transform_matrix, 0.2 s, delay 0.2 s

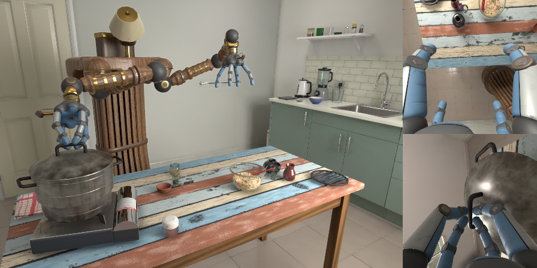R 677 -657 348, 71 -37 -60, -4 83 -56, 19, tips 0 -18 179, 21 1 178, 2 21 179, -17 -1 179. L 639 348 483, 15 -6 -99, 39 -91 12, 195, tips 0 110 179, 110 0 179, 0 -110 179, -110 0 179. Camera 1621 -1005 641, -65 71 -28, 73 68 1
right matrix: -0.704 -0.045 0.709 0.677 -0.424 0.827 -0.369 -0.657 -0.570 -0.561 -0.601 0.348; gripper: 0.019; thumb: 0.000 -0.018 0.179; index: 0.021 0.001 0.178; middle: 0.002 0.021 0.179; ring: -0.017 -0.001 0.179
left matrix: 0.907 0.393 0.148 0.639 0.405 -0.912 -0.061 0.348 0.111 0.115 -0.987 0.483; gripper: 0.195; thumb: 0.000 0.110 0.179; index: 0.110 0.000 0.179; middle: 0.000 -0.110 0.179; ring: -0.110 0.000 0.179

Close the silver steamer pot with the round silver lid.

right matrix: -0.704 -0.044 0.709 0.672 -0.424 0.827 -0.369 -0.655 -0.570 -0.561 -0.600 0.353; gripper: 0.030; thumb: 0.000 -0.026 0.179; index: 0.029 0.000 0.178; middle: 0.001 0.028 0.179; ring: -0.026 0.000 0.179
left matrix: 0.908 0.393 0.148 0.639 0.405 -0.912 -0.061 0.348 0.111 0.116 -0.987 0.483
